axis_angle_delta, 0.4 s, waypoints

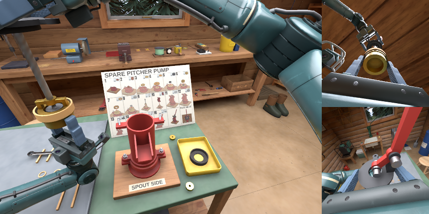R 412 157 489, -10 92 -38, 99 10 -2, 92. L 419 155 299, 1 0 100, 60 80 0, 67. Base. Head -11 34. Camera 117 -17 508, 81 -16 -57, -20 -98 0

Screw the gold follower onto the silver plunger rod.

right position: -0.1 -0.1 0.4; rotation: 0.71 -0.71 -0.02 0.7; gripper: 8.3
left position: -0.1 -0.1 0.1; rotation: -0.20 -0.97 0.12 0.5; gripper: 5.1
base: 0.0 0.0 0.0
head: 0.1 -0.1
